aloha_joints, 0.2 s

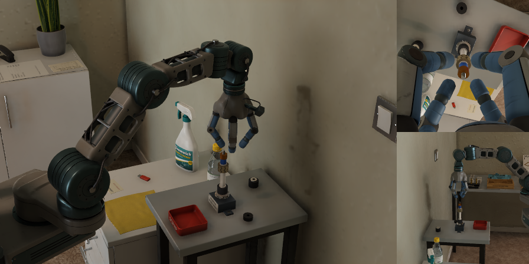R joints 84 -78 38 58 0 84 -139, 553 -217 236, 0 0 -100, -69 73 0, 38, tips 0 -29 157, 28 0 157, 0 28 157, -29 0 158. Torso joints 555. Base. Camera -509 -1151 1028, 62 63 -47, 71 -70 1
[1.467, -1.359, 0.658, 1.018, -0.005, 1.461, -2.432, 0.24, 0.000, -0.029, 0.157, 0.028, 0.000, 0.157, 0.000, 0.028, 0.157, -0.029, 0.000, 0.158, 0.555, 0.000, 0.000, 0.000]

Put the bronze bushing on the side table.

[1.477, -1.425, 0.649, 1.077, -0.002, 1.412, -2.351, 0.24, 0.000, -0.029, 0.158, 0.028, 0.000, 0.158, 0.000, 0.029, 0.158, -0.029, 0.000, 0.158, 0.555, 0.000, 0.000, 0.000]
